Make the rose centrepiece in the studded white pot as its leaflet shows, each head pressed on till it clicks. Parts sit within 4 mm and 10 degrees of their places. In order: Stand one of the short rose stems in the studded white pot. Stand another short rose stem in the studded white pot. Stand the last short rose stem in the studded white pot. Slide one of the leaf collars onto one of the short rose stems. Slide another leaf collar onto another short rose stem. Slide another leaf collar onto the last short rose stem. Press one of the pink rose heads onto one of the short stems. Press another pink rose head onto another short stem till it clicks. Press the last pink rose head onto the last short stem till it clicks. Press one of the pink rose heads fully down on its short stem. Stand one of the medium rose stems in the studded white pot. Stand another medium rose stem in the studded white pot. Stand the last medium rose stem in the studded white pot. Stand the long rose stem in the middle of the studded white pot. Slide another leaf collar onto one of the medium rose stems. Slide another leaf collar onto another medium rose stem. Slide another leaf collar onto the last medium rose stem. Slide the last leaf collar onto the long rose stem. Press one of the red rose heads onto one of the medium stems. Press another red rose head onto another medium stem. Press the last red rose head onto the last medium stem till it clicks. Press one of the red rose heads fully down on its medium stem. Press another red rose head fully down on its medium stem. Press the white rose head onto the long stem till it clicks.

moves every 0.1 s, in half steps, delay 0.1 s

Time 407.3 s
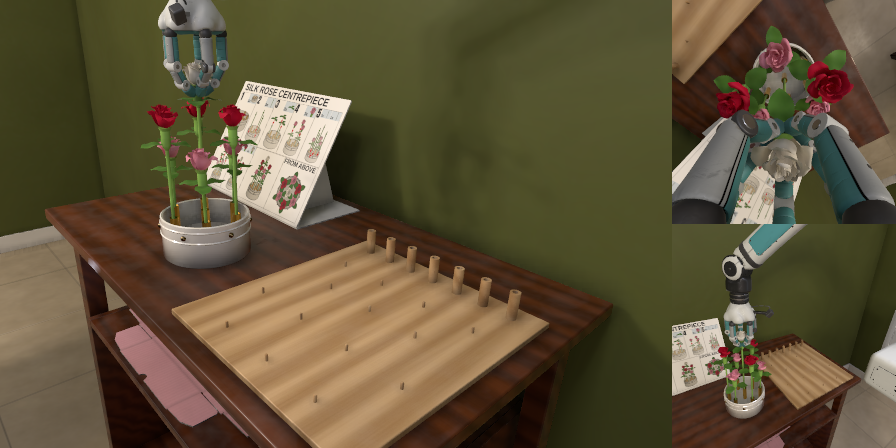C522 R441531466500600501437499577008t500488644i511496645m507510645r493510645l488497645e422410384

R501504494
R500500496
R500494496
hold
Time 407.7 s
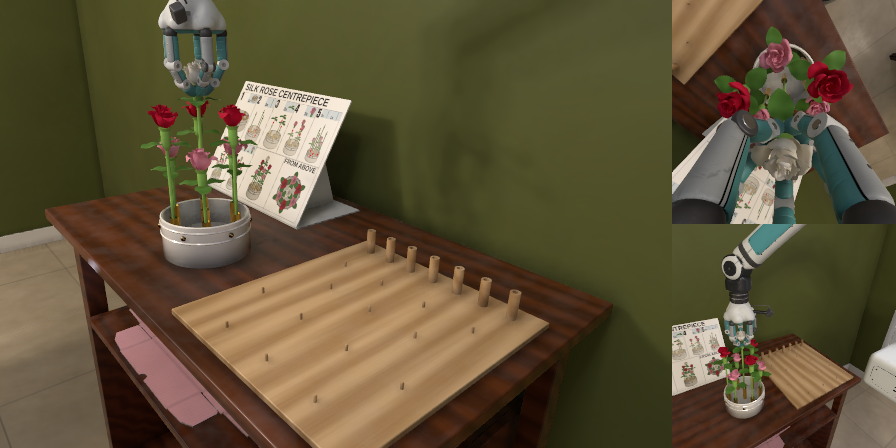C522 R441530466500600500437500577008t500488644i511496645m507510645r493510645l488497645e422410383

hold
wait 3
R500496496t500523483i467511471m479473472r520472471l533509472
R500494496t500518488i473509479m483478480r516477479l526507480
R499494497497498501500t500514492i479507486m487483486r513482486l521506486
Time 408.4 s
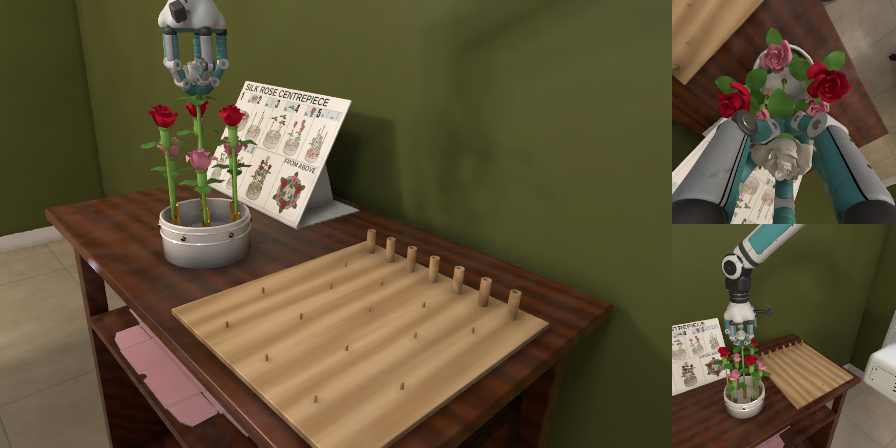C522 R441530466500600500437500577009t500488644i511496645m507510645r493510645l488496645e422409383

R499496497496494503500t500511494i482506488m489486489r511485489l517505489
R499498497496492503500t500510495i485506490m491488491r509488491l515505491
R500498496494494504500t500509495i486505491m492490492r508489492l513504492
Rt500508496i488505493m493491494r507490494l512504494
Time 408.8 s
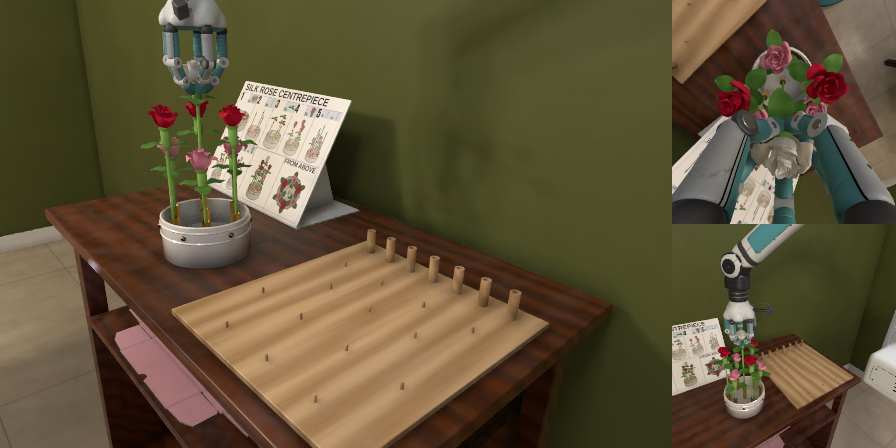C522 R441529465498600497433501575010t500487646i512496646m508510645r493510646l488496646e422411384

Rt500507496i488504493m493492494r506491494l510503494
Ri489504493r506492494
Ri489504494m494492495r506492495l509503495
Rt500505497i491503495m495494496r505493496l508503496
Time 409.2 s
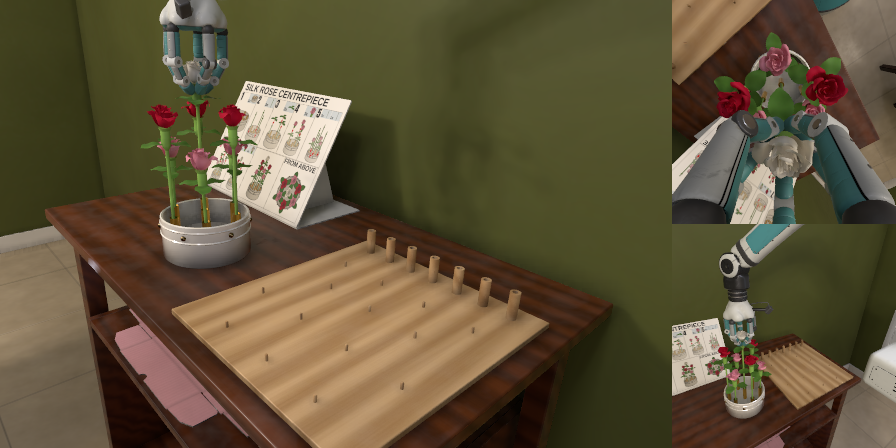C522 R441529465497600496433501574011t500487646i513496646m508511646r492511646l488496646e423411384

R501500498t500504498i493503496m496495497r503495497l506502497
R501502498t500503499i495502497m497497498r502496498l504501498
R502502496t500502499r502497498l503501498
Ri496501498m498498499r501498499l502501499
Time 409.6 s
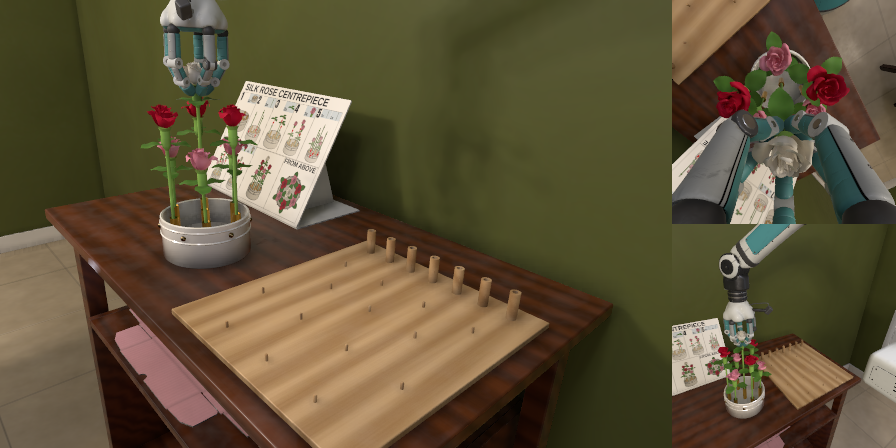C522 R441530466497600496433501574012t500486646i513496647m508511646r492511646l487496646e423411385

Rt500502499i497501498m498499499
Rm499499499r501498499l502500499
Rt500501499r501499499
R497500496i498501499
R496500498l501500499
Rt500501500m499499500r501499500l501500500
hold
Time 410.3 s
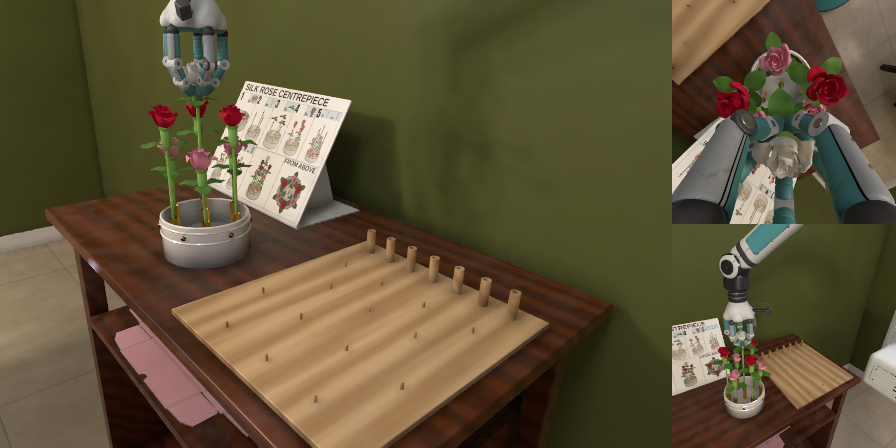C522 R441530466497600496433501574013t500486646i514495647m509512646r492512646l487496646e423411385

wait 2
Rr500499499
Rt500501500i499500500m500499500r500499500l501500500
Rt500499500i501500500m500501500r500501500l499500500
Rr500501500
Rt500498500i501500500m501501500r499501500l499500500
Ri502499500m501501500r499501500l498499500
Rt500498500i503499500m502502500r498502500l497499500
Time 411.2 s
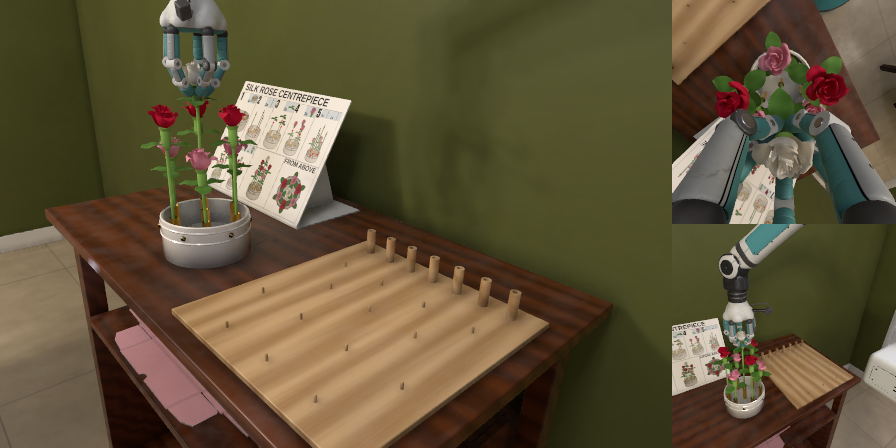C522 R441530466497600496433501574016t500484646i515495647m509513647r491513647l485495647e423412385

Rt500498500
hold
Rt500499500
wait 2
R500496496t500497500i503499500m502503500r498503500l497499500
R500494496t500493500i506498500m504506500r496506500l494498500
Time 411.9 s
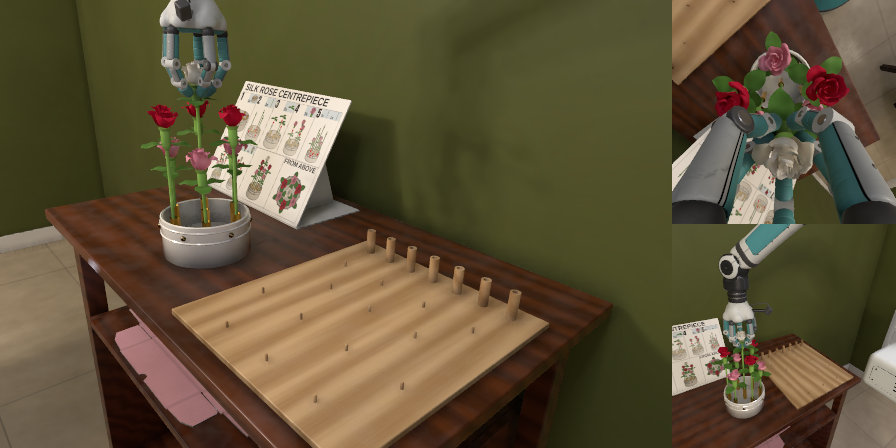C522 R441530466497600496433501574022t500481646i518494647m511515647r489515647l482494647e423411385

Rt500490500i509497500m506508500r494508500l491497500
R501496498t500489500i511497500m506509500r494509500l489496500
R501494498t500489500i512496500m507510500r493510500l489496500
Rt500489500i512496500m507510500r493510500l488496500
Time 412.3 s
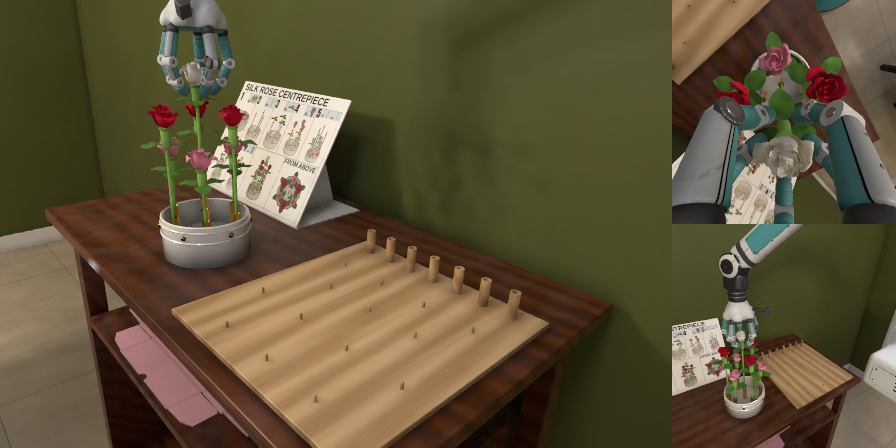C522 R441530466497600496433501574042t500470646i527491646m517523647r483523646l473491646e423411385

Rt500489500i511496500m507510500r493510500l488496500
R499496497t500489500i511496500m507510500r493510500l488496500
R499494497t500491500i509497500l491497500
R499492497t500495500
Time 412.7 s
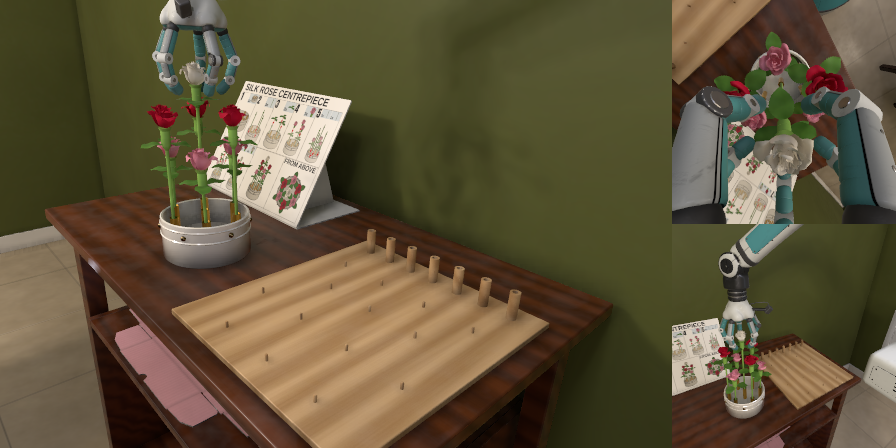C522 R441529466497600496433501574073t500455647i542486647m526536647r474536647l458486647e423411384

R500488496r498502500
R500480496m501501500r499501500
R500470496
R499460497
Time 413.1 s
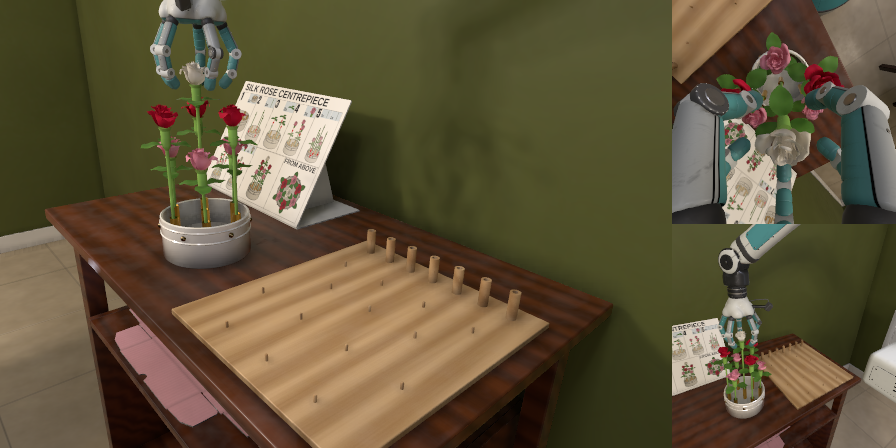C522 R441525466497600496433501574078t500453647i545485647m527538647r472538647l455485647e422409383

R501444498
R502432496
R503424488
R507422475
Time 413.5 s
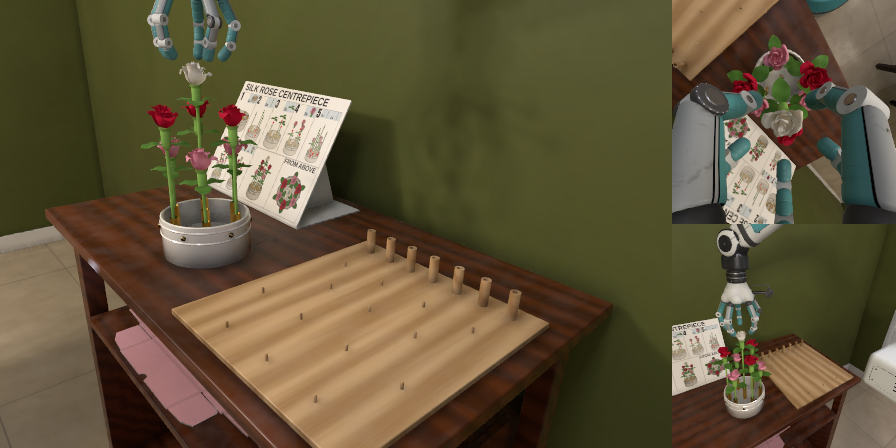C522 R441511465497600496433501574078t500453647i545485647m528538647r472538647l455485647e421404378

R520440448503500499500
R529462423504500497500
R533478411504498497500
R532486413504500497500
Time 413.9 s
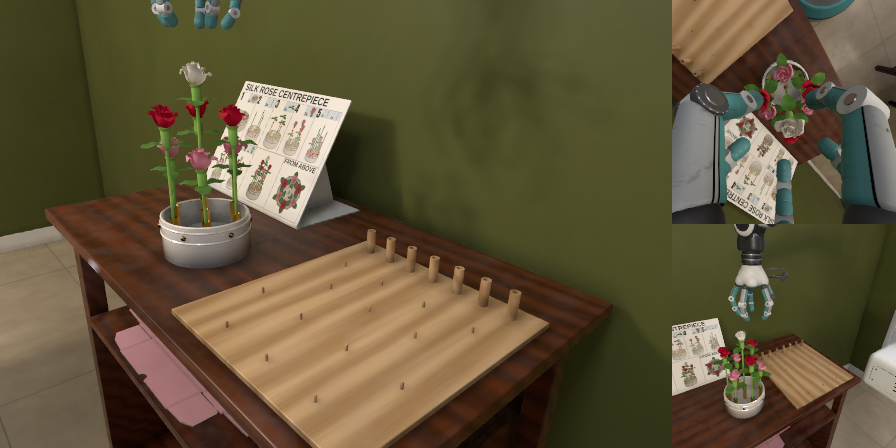C522 R447502451499600499433500574078t500453647i545485647m528538647r472538647l455485647e420394363

R525492432504500497500
R517494455
R507498475
hold
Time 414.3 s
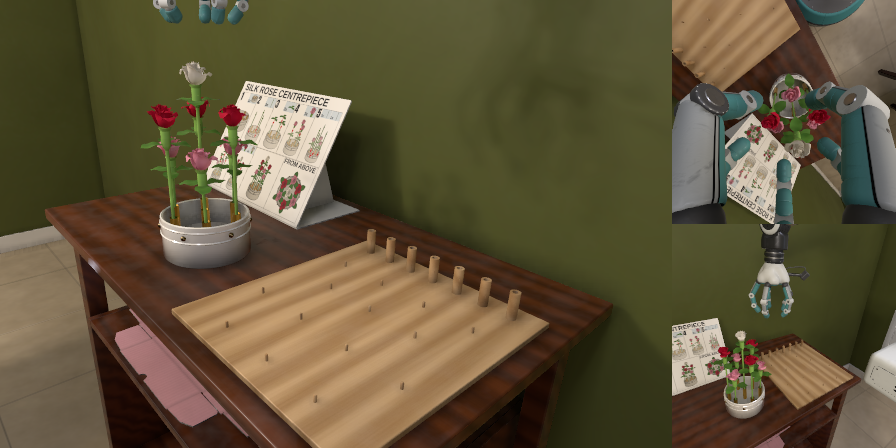C522 R451501440500600501433500574078t500453647i545485647m528538647r472538647l455485647e420390356

hold
R501496498
hold
hold
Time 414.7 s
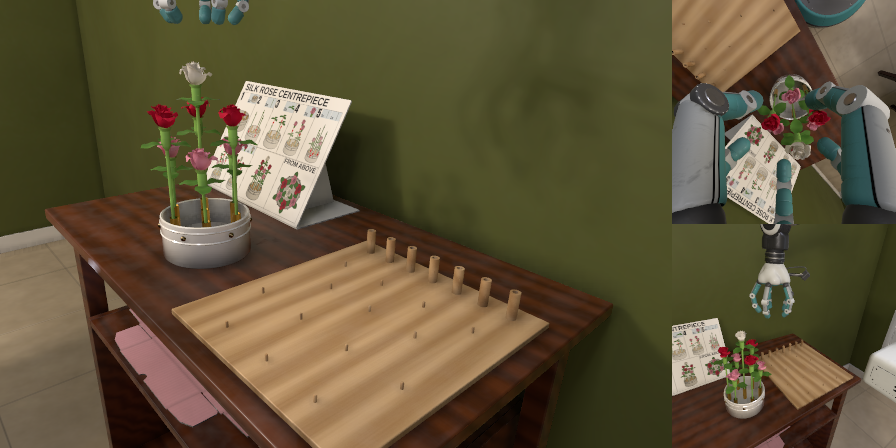C522 R451501440500600500433500574078t500453647i545485647m528538647r472538647l455485647e420390355

hold
hold
hold
hold
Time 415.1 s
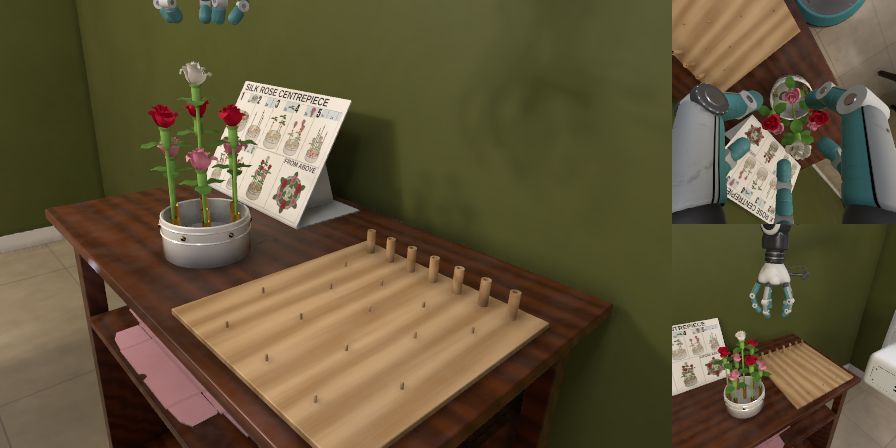C522 R451501440500600500433500574078t500453647i545485647m528538647r472538647l455485647e420390355

hold
hold
hold
hold
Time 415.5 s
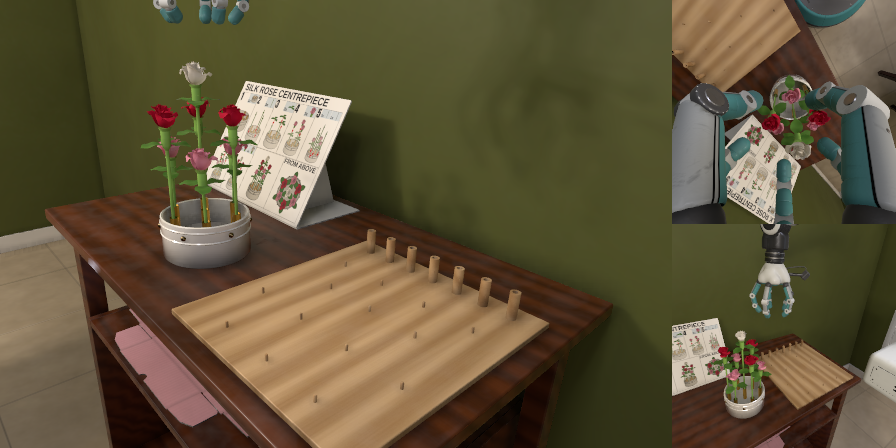C522 R451501440500600500433500574078t500453647i545485647m528538647r472538647l455485647e420390355

done
